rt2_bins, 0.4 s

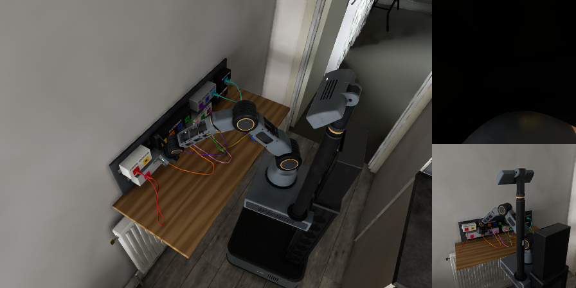R 599 182 983, 42 -6 -90, -15 -99 0, 24. Base. Camera 32 859 2099, 26 -59 -76, -91 -40 0

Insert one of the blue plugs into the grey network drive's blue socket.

0 109 128 144 128 128 119 177 128 128 128
